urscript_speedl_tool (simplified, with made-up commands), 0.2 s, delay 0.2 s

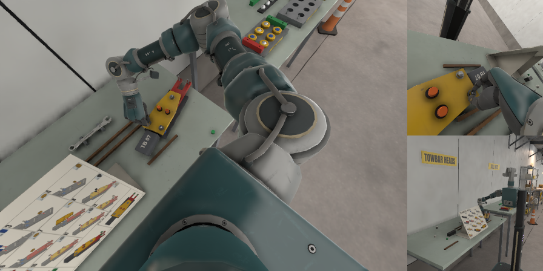R -244 571 287, 2 100 0, 12 0 -99, 3, tips 15 35 124, 15 61 125, 6 45 63, -10 43 56, -22 42 51. Base. Head -49 69. Camera 637, 0 93 36, 100 0 0

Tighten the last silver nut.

speedl(in_tool([-0.001, 0.001, 0.000, 0.01, -0.01, 1.77]), a=5)
rq_move(255)
set_thumb([0.000, 0.000, 0.000])
set_index([0.000, 0.000, 0.000])
set_middle([0.000, 0.000, 0.000])
set_ring([0.000, 0.000, 0.000])
set_little([0.000, 0.000, 0.000])
set_base([0.000, 0.000, 0.00])
set_head([0.00, 0.00])
